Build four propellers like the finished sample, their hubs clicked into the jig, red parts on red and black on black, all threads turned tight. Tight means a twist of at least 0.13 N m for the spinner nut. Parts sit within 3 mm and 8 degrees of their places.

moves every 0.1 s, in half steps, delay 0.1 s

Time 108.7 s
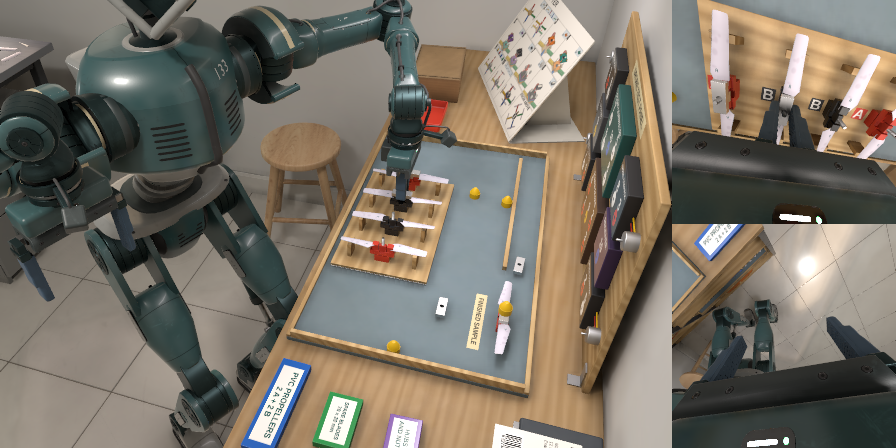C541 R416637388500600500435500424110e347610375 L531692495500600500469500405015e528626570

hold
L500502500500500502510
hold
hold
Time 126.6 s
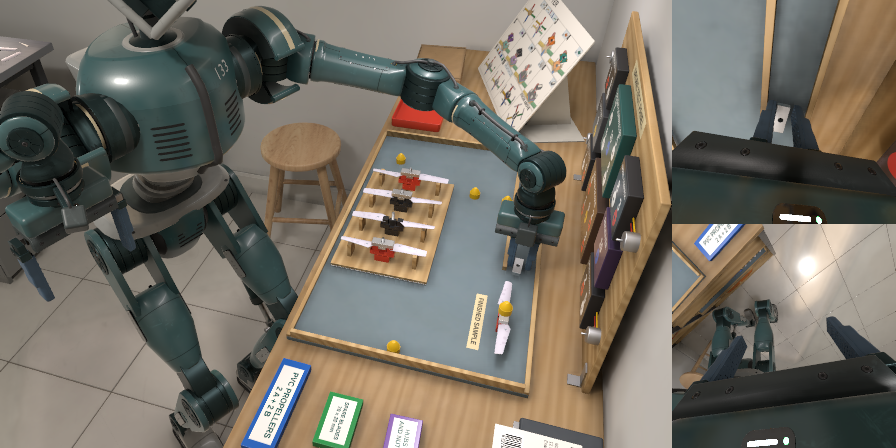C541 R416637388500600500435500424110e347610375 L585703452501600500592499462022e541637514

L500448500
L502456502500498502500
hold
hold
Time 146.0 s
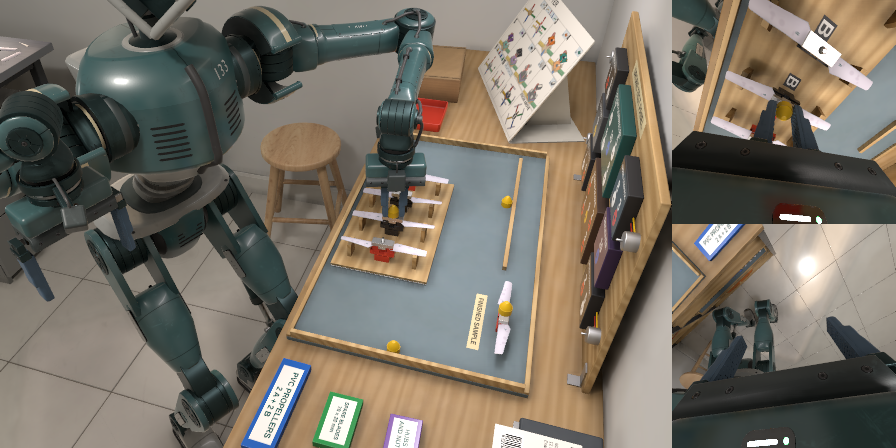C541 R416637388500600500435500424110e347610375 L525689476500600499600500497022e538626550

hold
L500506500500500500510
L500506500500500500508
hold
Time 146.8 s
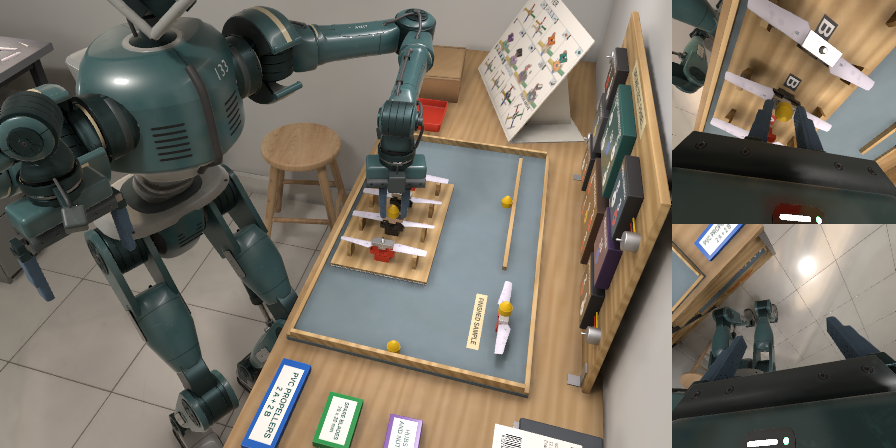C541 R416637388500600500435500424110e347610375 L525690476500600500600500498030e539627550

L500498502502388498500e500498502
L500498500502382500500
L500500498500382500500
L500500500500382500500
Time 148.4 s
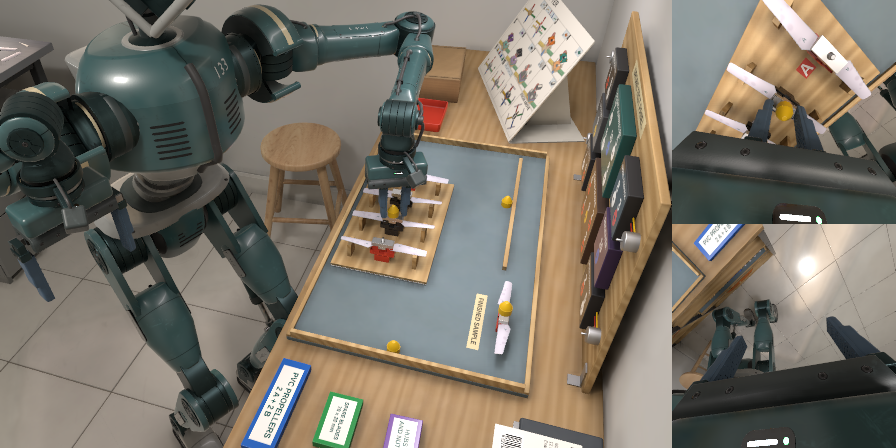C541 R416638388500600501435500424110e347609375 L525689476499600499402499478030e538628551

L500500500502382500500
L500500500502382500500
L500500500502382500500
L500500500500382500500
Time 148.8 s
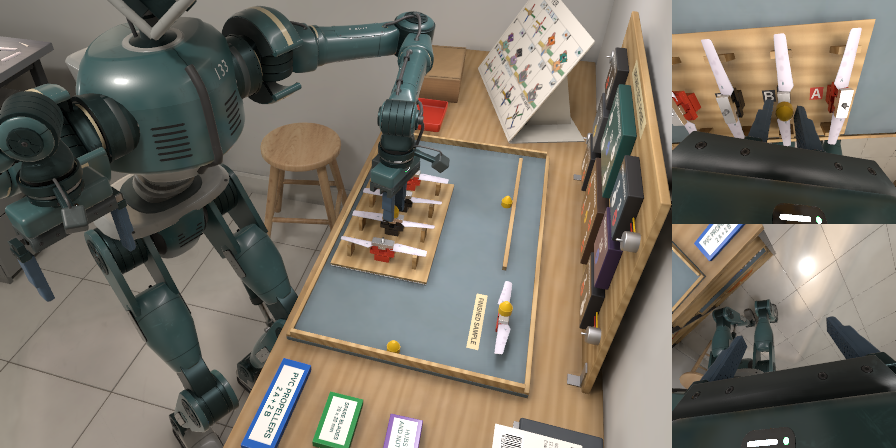C541 R416637388500600500435500424110e347610375 L525689476500600500452499412030e538628551

L500500500500382500500
L500500500500388500470
L500500500500428500500
L500500500500472500500
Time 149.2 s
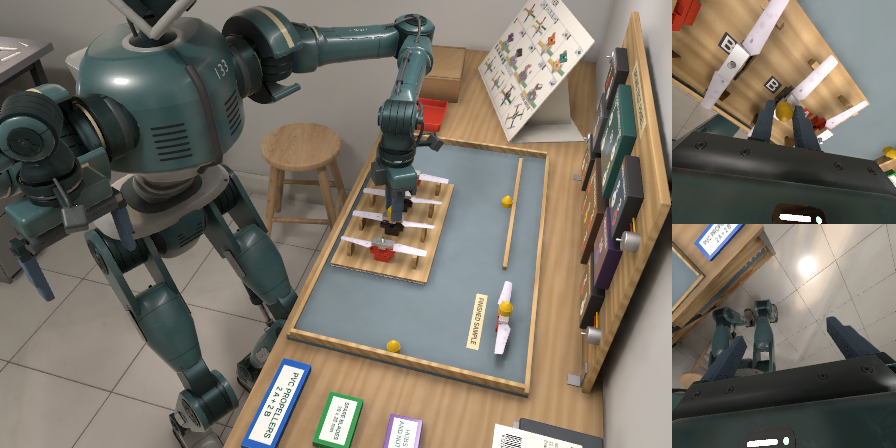C541 R416637388500600500435500424110e347610375 L525689476499600499523499403025e538630551

hold
L500500500500508500500
L500500500500548500500e502490496
L500502500500590500500
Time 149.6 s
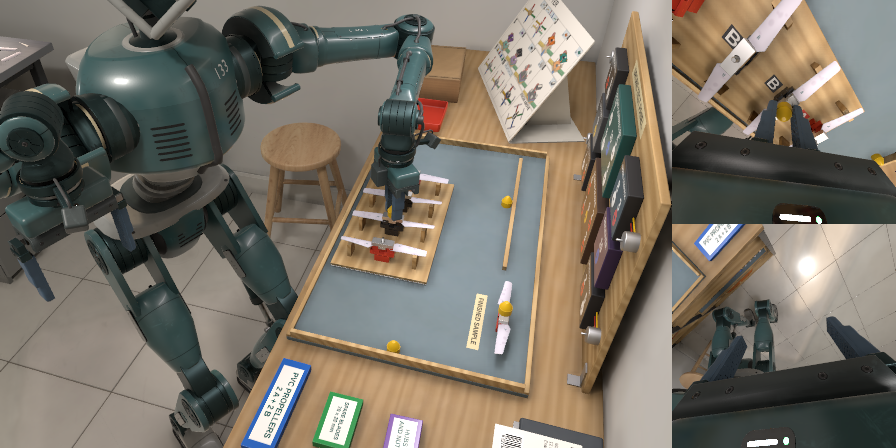C541 R416637388500600500435500424110e347610375 L525689476500600499533499406020e538630551

L500502500500614500500
L500502500500618500500
L500502502500618500500
L500502502500618500500
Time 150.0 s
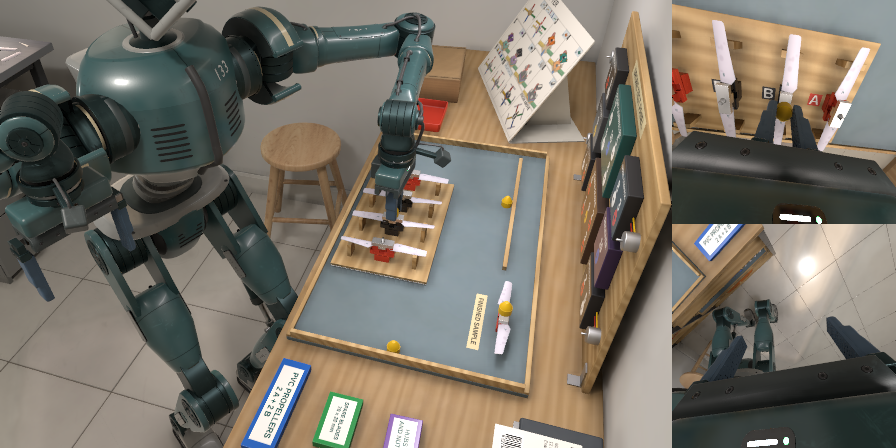C541 R416637388500600500435500424110e347610375 L525689476500600499462499408020e538629551

L500502502500618500500e500496502
L500502502500618500500
L500502502498618500500
L500502502498618500500e498496502
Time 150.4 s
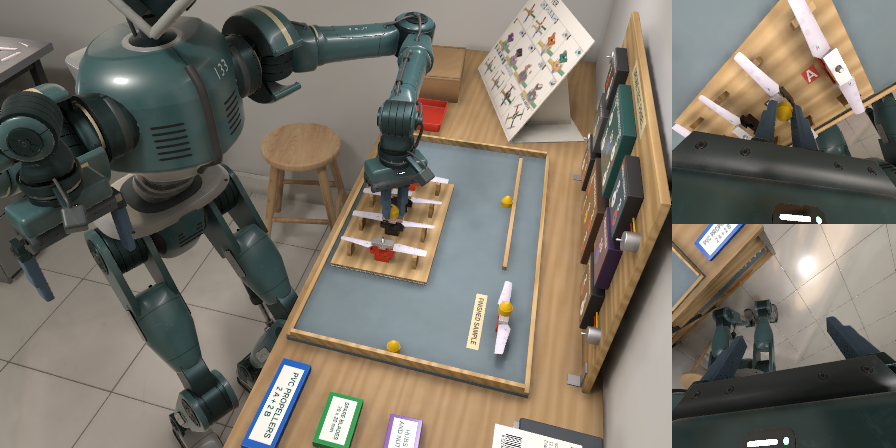C541 R416637388500600500435500424110e347610375 L525689476500600499402500478020e538628550

L500502502500620500500
L500502502500620500500
L502502502500618502500
L502502502500618502500e502492502
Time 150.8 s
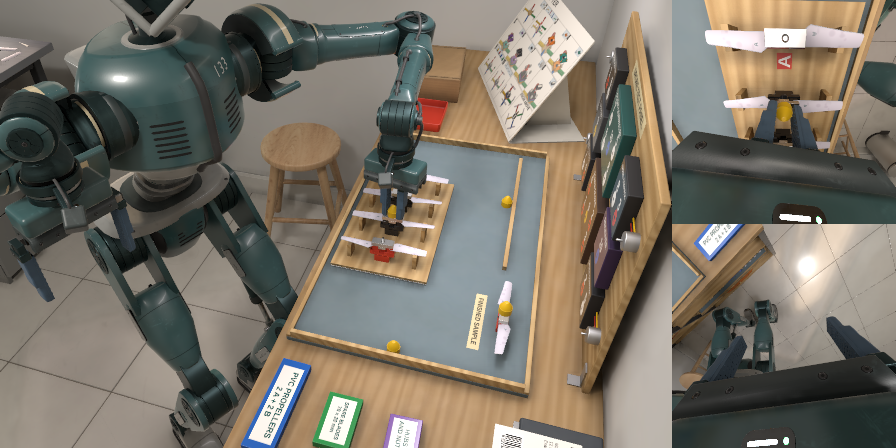C541 R416638388500600500435500424110e347609375 L525689476500600499419500559020e538628550

L502502502500618500500
L502502502498618500500
L502502502498618500500
L502502502500618500500
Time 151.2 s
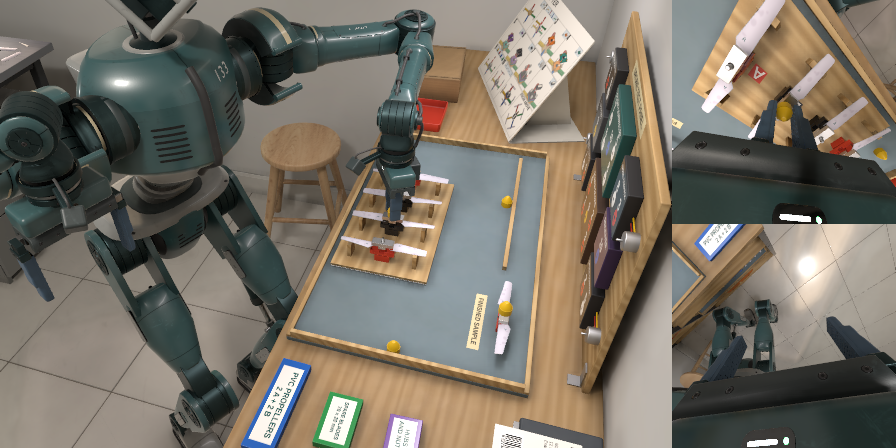C541 R416637388500600500435500424110e347610375 L525690476500600499491501600020e538627550

L502502500500618500500
L502502500498618502500e500492498
L502502500498618502500
L502502500498618500500
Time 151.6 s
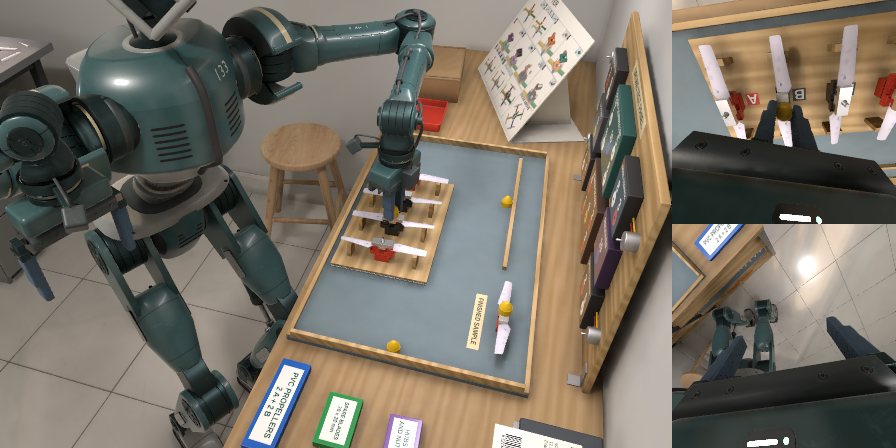C541 R416637389500600500435500424110e347610375 L525690476499600500569501572020e538627550

L502502500498618500500
L502502500498612500500
L502502500500572500500
hold
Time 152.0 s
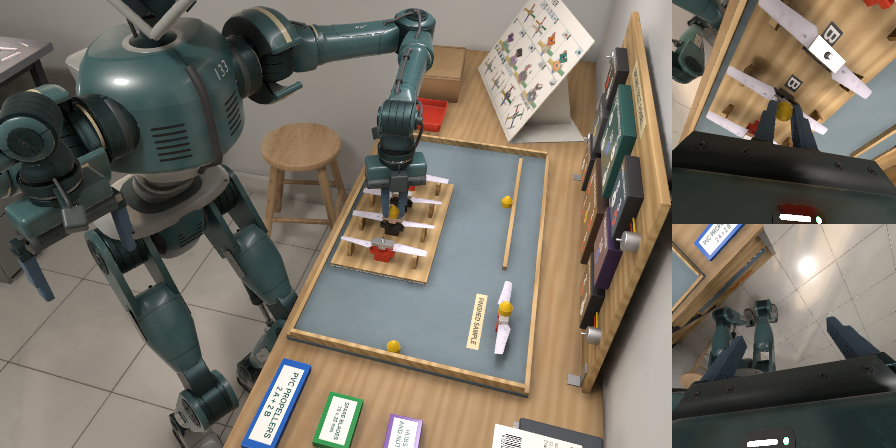C541 R416637388500600500435500424110e347610375 L525690476500600499600500501020e538627551

hold
hold
L500502500500500500510
hold
hold
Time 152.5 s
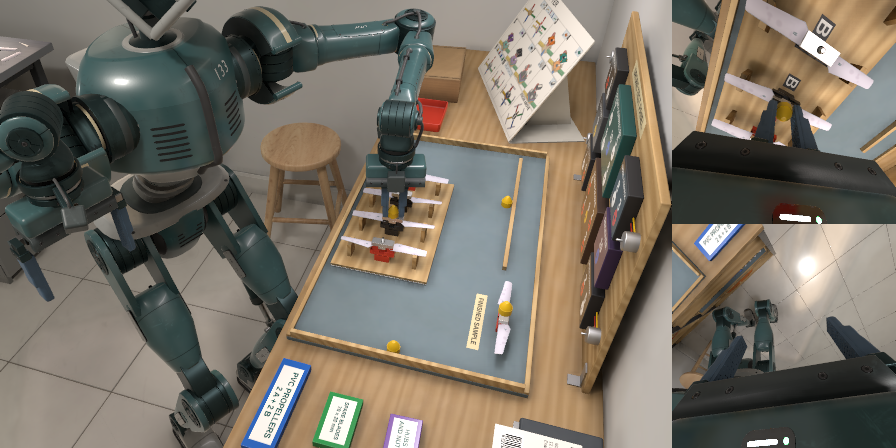C541 R416637388500600500435500424110e347610375 L525690476500600500600500496020e538627550

hold
L500498498500474500500
L500498498500428500500e502492500
L500500500500394500500
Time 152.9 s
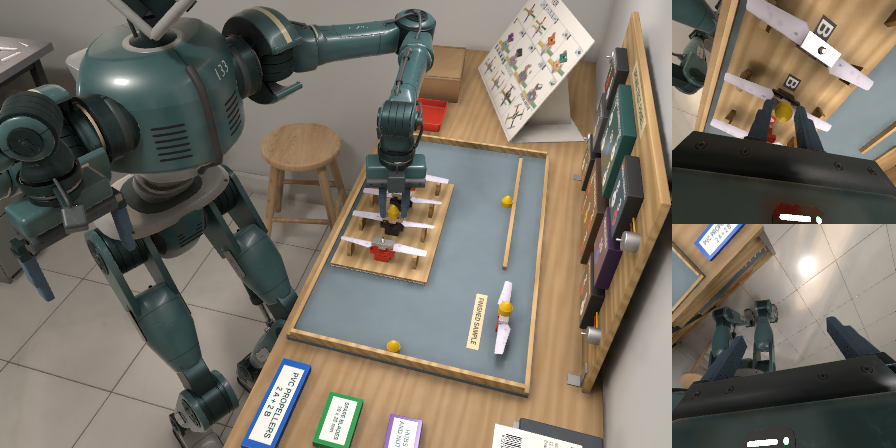C541 R416637388500600500435500424110e347610375 L525690476500600500600500502030e539627550

L500498500500382500500
L500498500500382500500
L500500500502382500500
L500502500502380500500
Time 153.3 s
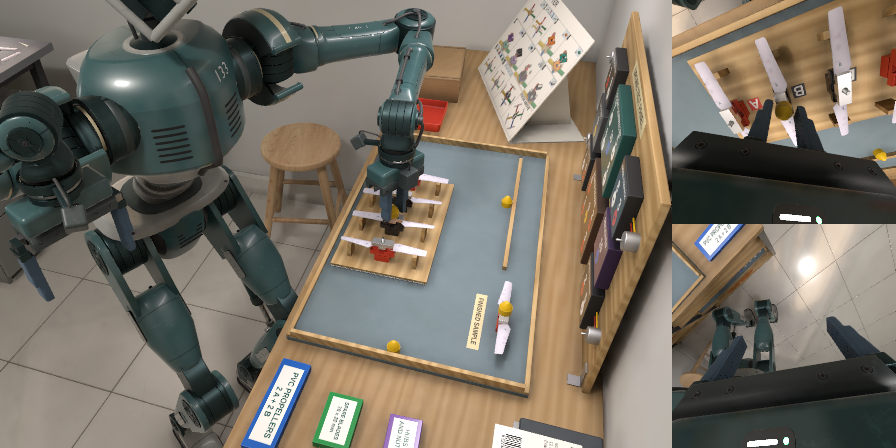C541 R416637388500600500435500424110e347610375 L525689476500600499568501573030e538627550

L500500500500380500500
L500500500500382500500e498500504
L500500500500382500500
L500500500502380500500
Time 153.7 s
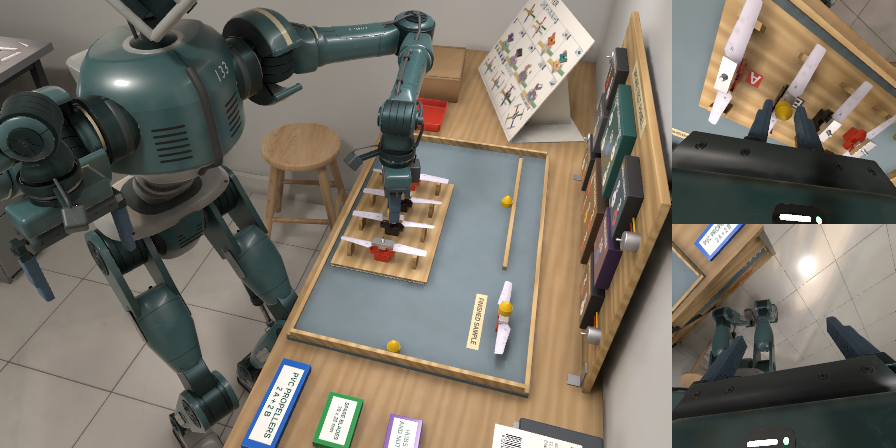C541 R416637388500600500435500424110e347610375 L525690476499600499490501599030e538628551

L500502500502380500500e502498496
L500500500502380500500
L500498500500382500500
L500498500500382500500
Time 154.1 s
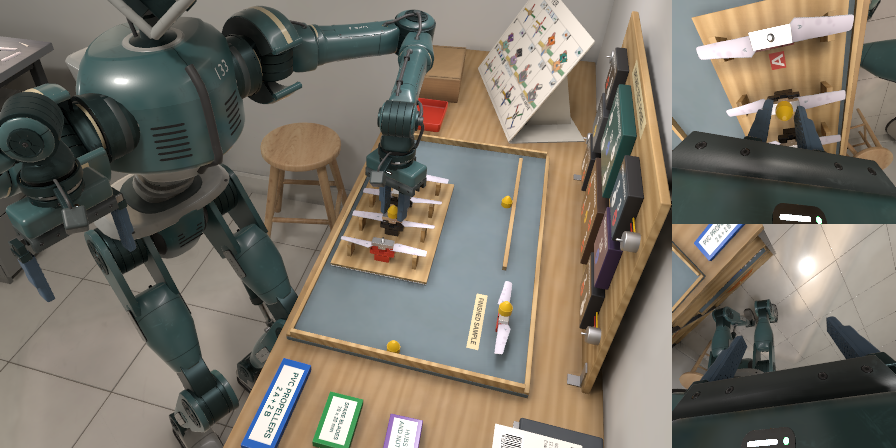C541 R416638388500600501435500424110e347610375 L525690476500600500425500566030e538627550

L500502500502380500500
L500500500502380500500
L500500500502382500500e500500502
L500500500500382500500
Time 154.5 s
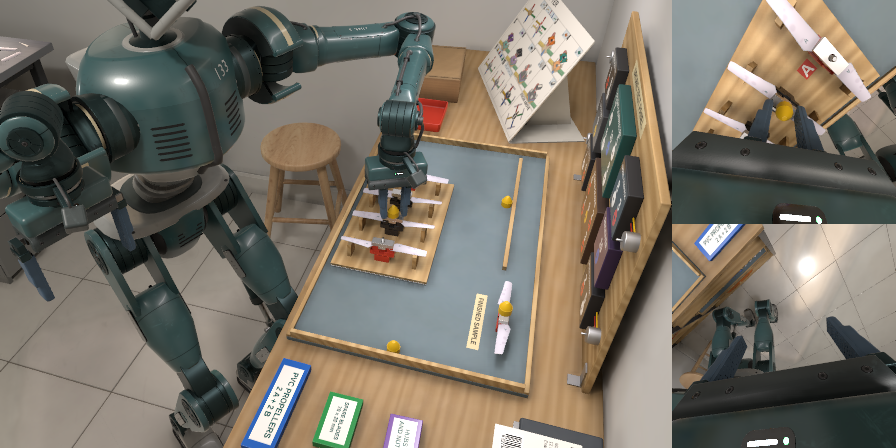C541 R416637388500600500435500424110e347610375 L525690476500600500403500475030e538629551

L500500500500380500500
L500502500500380500500
L500500500502382500500e502496500
L500500500502406500470
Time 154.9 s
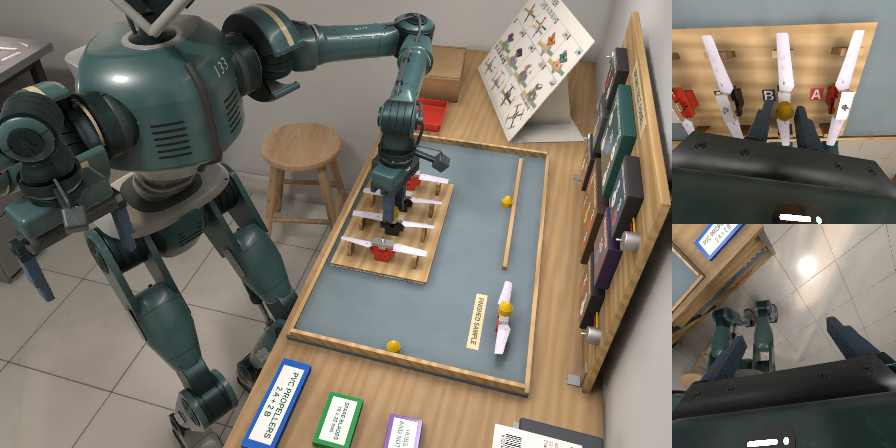C541 R416638388500600500435500424110e347609375 L525690476499600499446499416030e538629551

L500498500500452500500
L500500500500486500500
hold
L500502500500526500500
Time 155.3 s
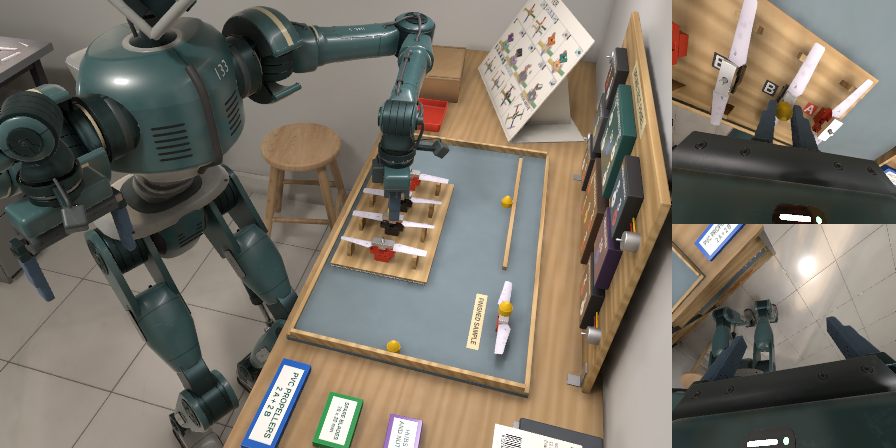C541 R416637388500600500435500424110e347610375 L525690476500600499496499400021e538629551

L500502500498572500500
L500502502498606500500
L500502502500618500500
L500502502500620500500
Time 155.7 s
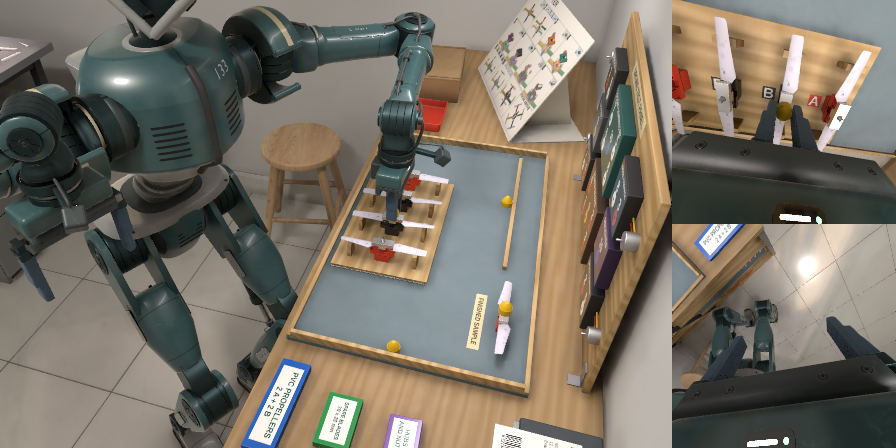C541 R416637388500600500435500424110e347610375 L525690476500600499455499411020e538629551

L500502502500620500500e500496502
L500502502498620500500
L500502502500620500500
L500502502500622500500
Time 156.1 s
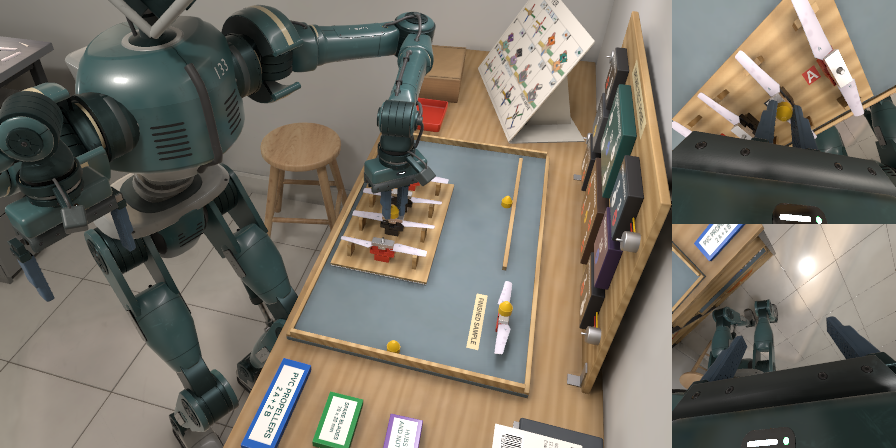C541 R416637388500600500435500424110e347609375 L525690476500600499403500475020e538628551

L500502502500622502500e502490500
L500502502500620502500
L502502502500620500500
L502502502498620500500
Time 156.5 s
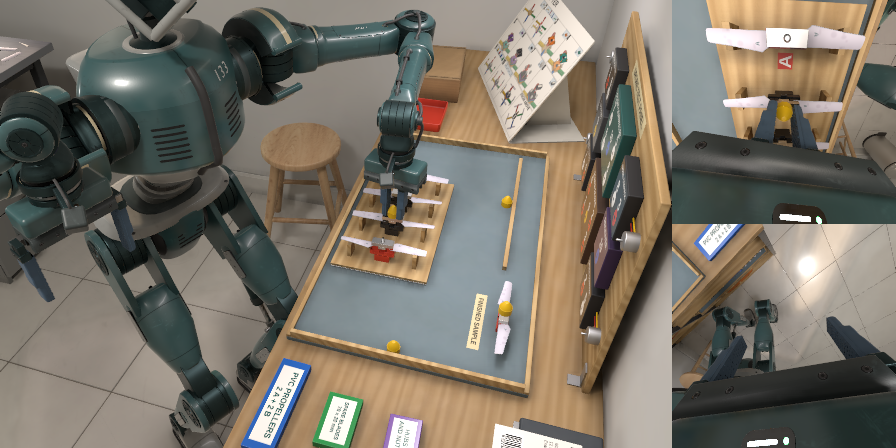C541 R416638388500600500435500424110e347610375 L525690476500600499418500558020e539627550

L502502502500618502500
L502502502500618500500
L502502502500620500500e500494500
L502502502498620500500
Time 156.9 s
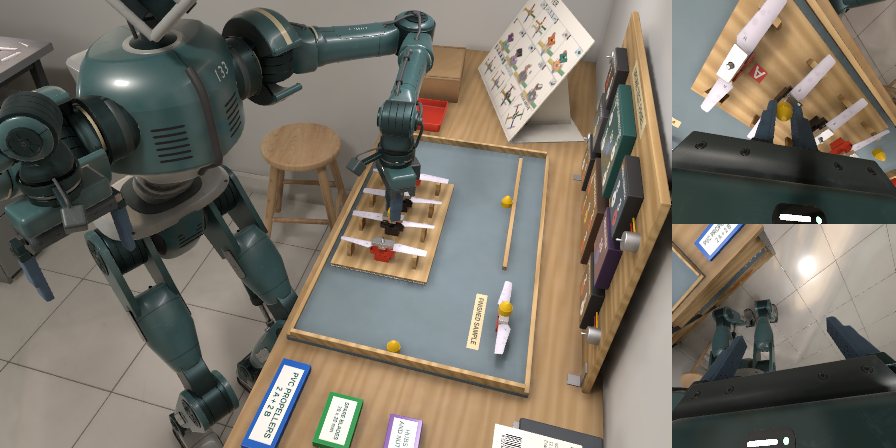C541 R416637388500600500435500424110e347610375 L525690476500600499490501599020e538628550

L502502500500620500500
L502502500500618500500
L502502500500618502500
L502502500498618502500e500494500
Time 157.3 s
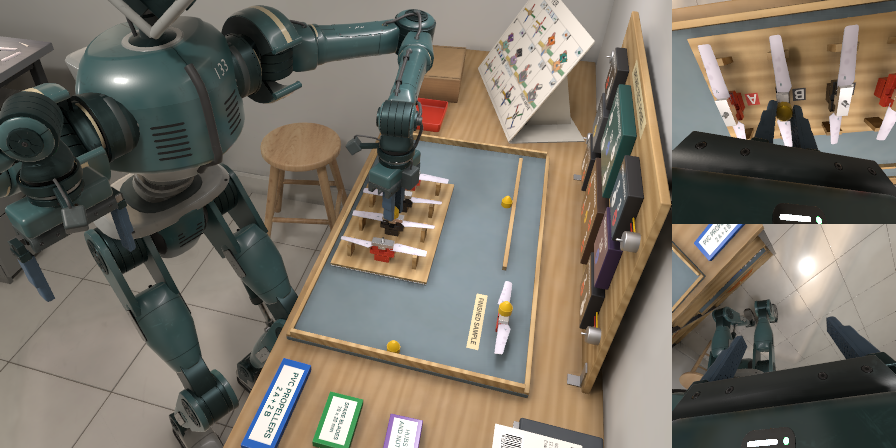C541 R416638388500600500435500424110e347610375 L525690476500600500561500579020e539627550

L502502500498620500500
L502502500498594500500
L500502500500548502500
hold
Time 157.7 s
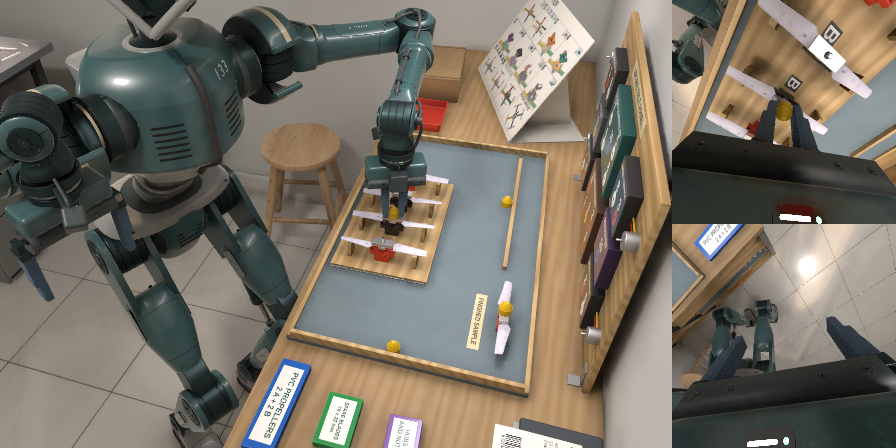C541 R416637388500600500435500424110e347610375 L525690476500600499600500502020e538626551

hold
L500502500500500500510
hold
hold
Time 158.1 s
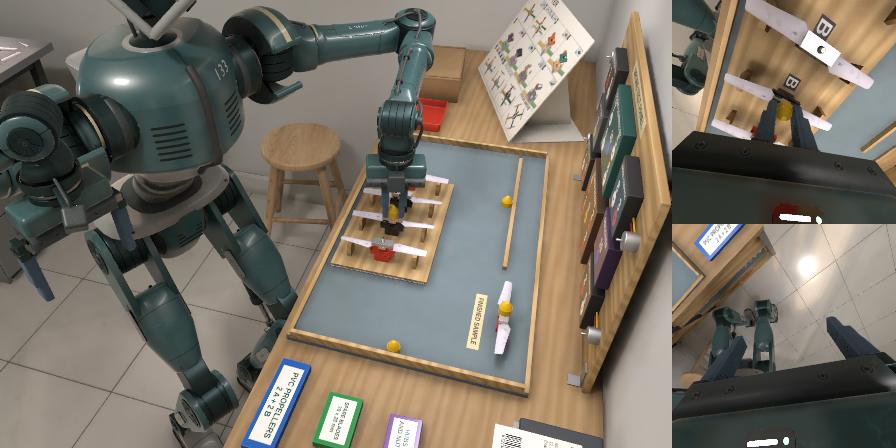C541 R416637388500600500435500424110e347610375 L525690476500600500600500496020e539626550

hold
L500500498500492500500
L500498498500452500500
L500498500500408500500
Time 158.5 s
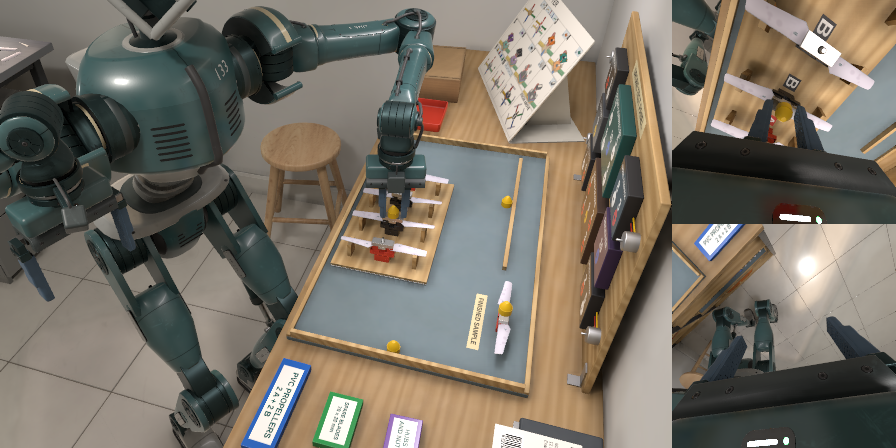C541 R416637388500600500435500424110e347610375 L525690476500600500600500496030e539627550

L500500502500386500500e498500502
L500500500500382500500
L500500500500380500500
L500502500502380500500
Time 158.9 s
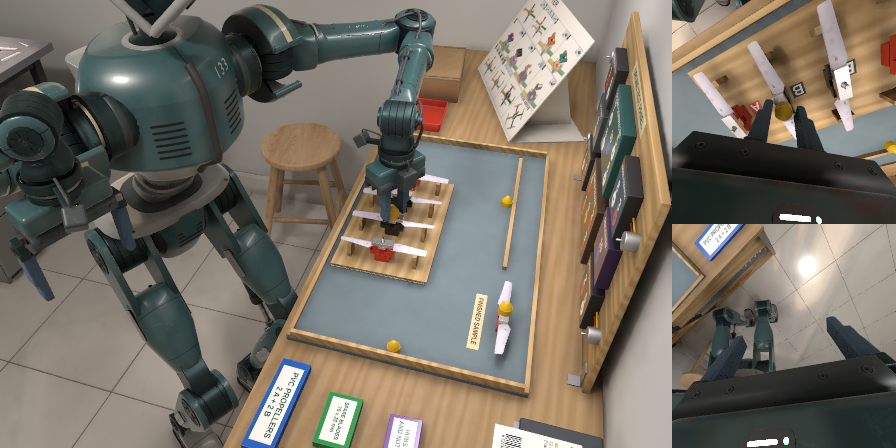C541 R416637388500600500435500424110e347609375 L525690476500600499576501565030e538627551

L500500500502382500500e502496500
L500500500500382500500
L500498500500380500500
L500500500502380500500
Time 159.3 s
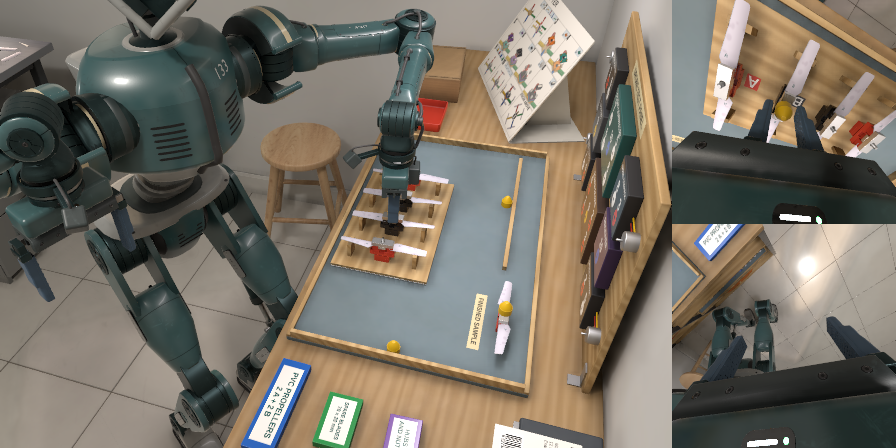C541 R416638388500600501435500424110e347610375 L525690476500600499501501600030e538627551

L502500500502380500500
L500500500502382500500
L500500500500382500500e500496498
L500500500500380500500
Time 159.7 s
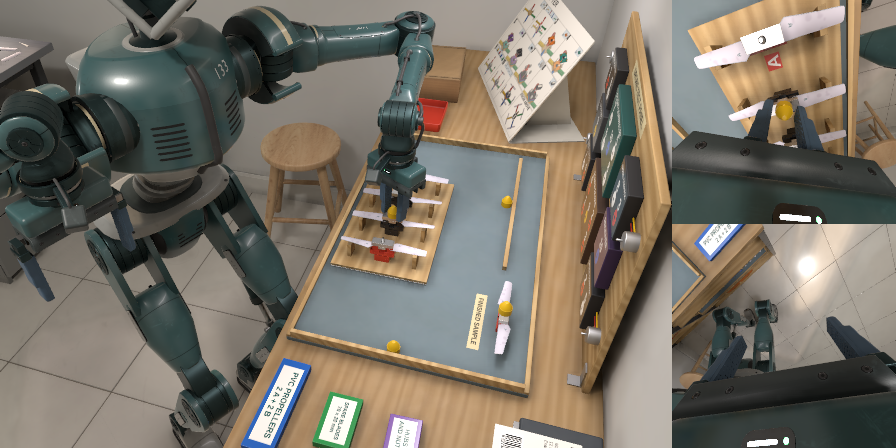C541 R416637388500600500435500424110e347610375 L525690476500600500425500566030e538628551

L500500500500380500500
L500500500502382500500
L500500500502382500500
L500500500500380500500
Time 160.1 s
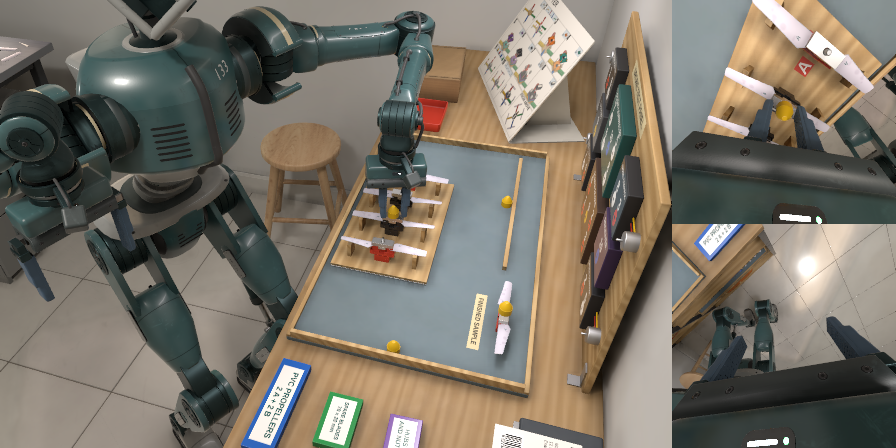C541 R416637388500600500435500424110e347610375 L525690476500600499400500497030e538628551

L500500500500380500500e500496500
L500500500500380500500
L500500500502382500500
L500500500502390500470
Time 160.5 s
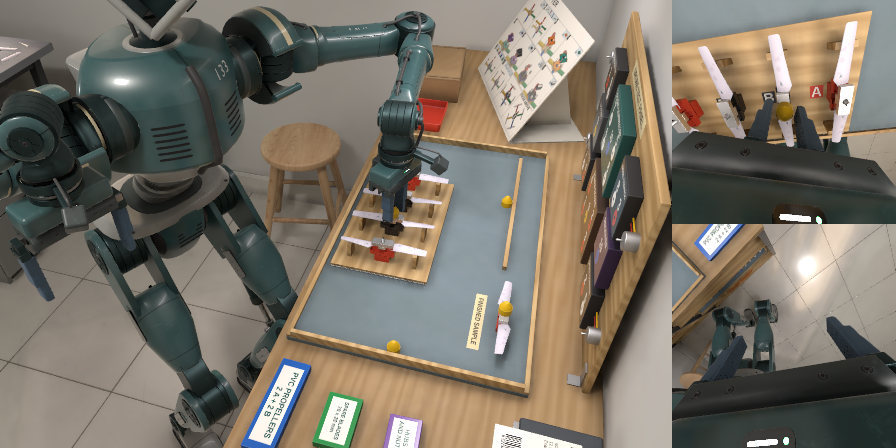C541 R416637388500600500435500424110e347610375 L525690476500600499446499416030e538628551

L500500500500428500500
hold
L500500502500496500500
L500500500500508500500
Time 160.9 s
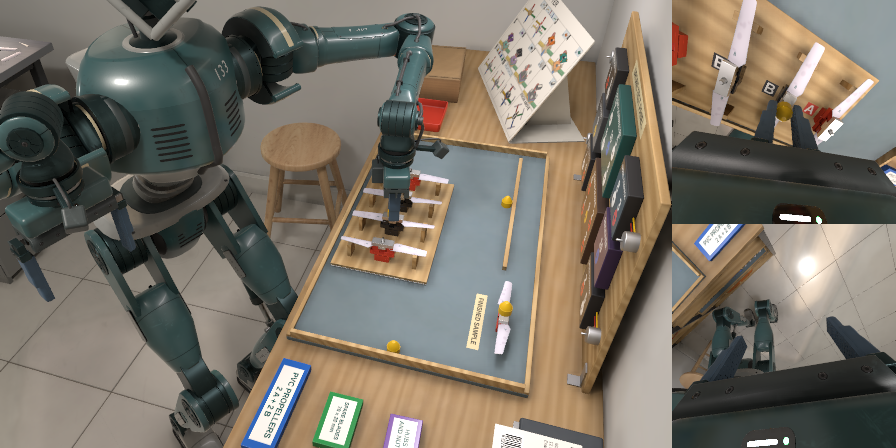C541 R416637388500600500435500424110e347610375 L525690476500600499496499400021e538629551

L500502500500548500500
L500502500500592500500
L500502502500614500500e500496502
L500502502500618500500
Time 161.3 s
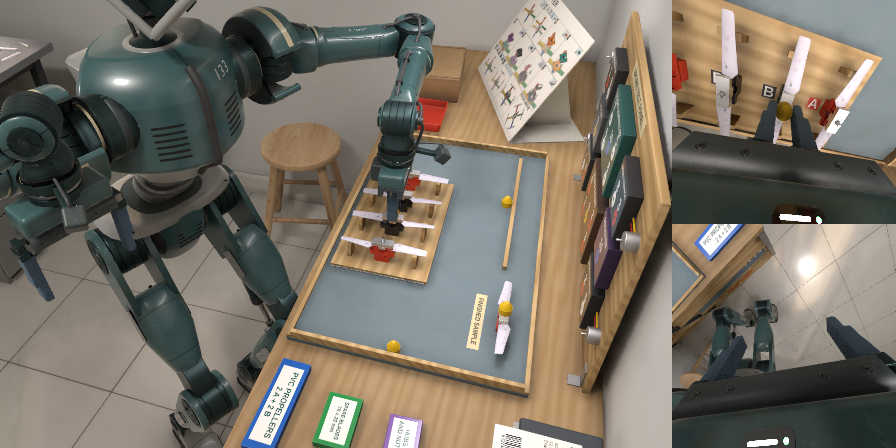C541 R416637388500600500435500424110e347610375 L525690476500600499464499407020e538629551

L500502502500620500500
L500502502500620500500
L500502502500620500500e500494504
L500502502500620502500
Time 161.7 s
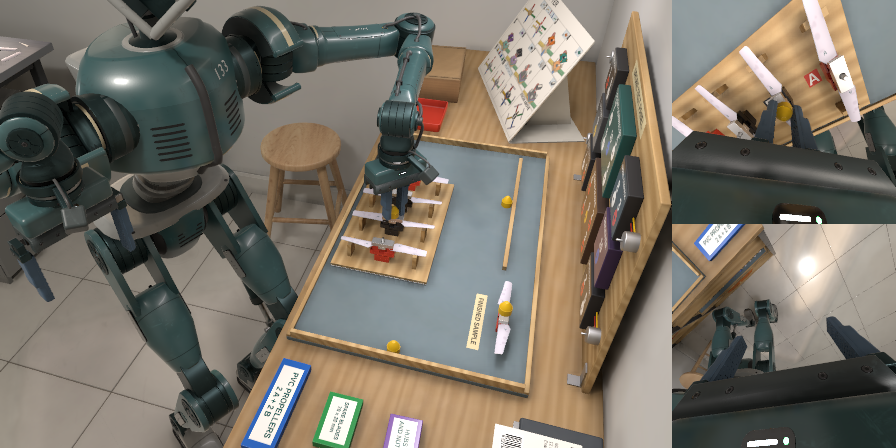C541 R416637388500600500435500424110e347610375 L525690476500600499406500466020e538629550

L500502502500620502500
L500502502498620500500
L500502502498620500500e500492500
L502502502500620502500
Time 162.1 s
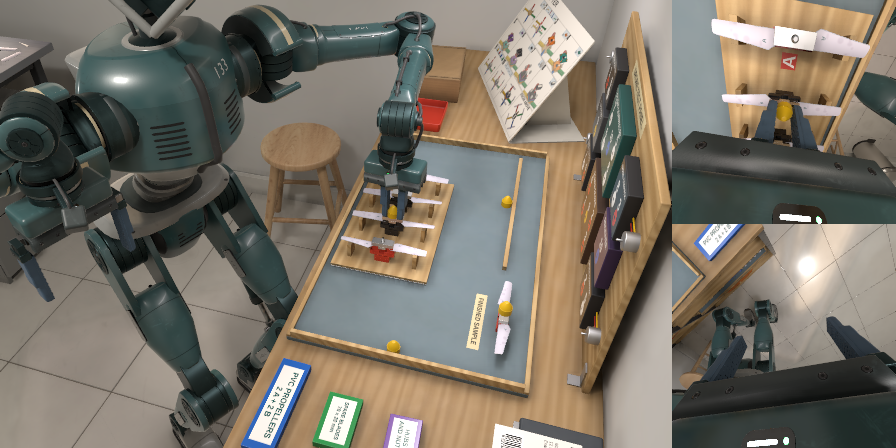C541 R416638388500600500435500424110e347609375 L525690476500600499413500549020e538628551

L502502502500620502500
L502502502498620500500
L502502502498620500500
L502502502500620500500
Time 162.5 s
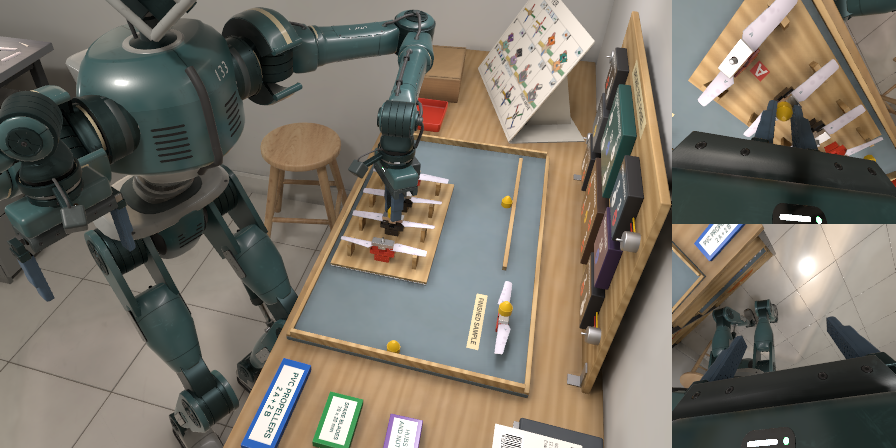C541 R416637388500600500435500424110e347610375 L525690476500600499481501598020e538627551

L502502500500620500500e502492498
L502502500498618500500
L502502500498600500500
L502502500498578500500
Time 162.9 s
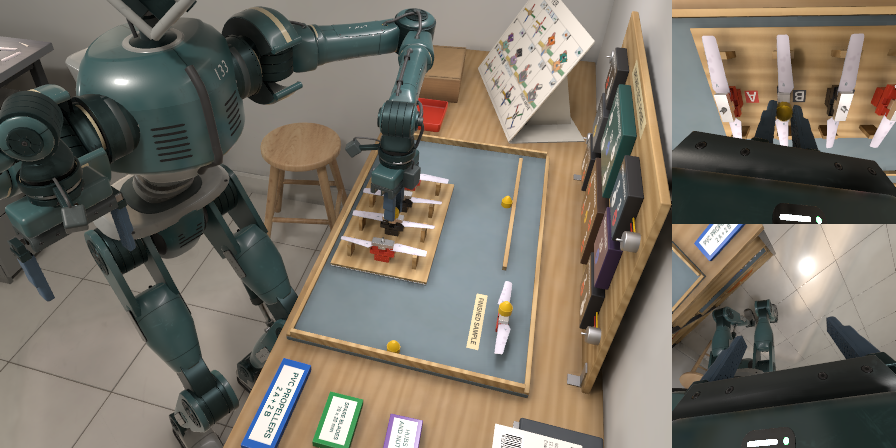C541 R416637388500600500435500424110e347610375 L525690476499600500553501585020e539626550

L502502500500544500500
L502502500500518500500
hold
hold
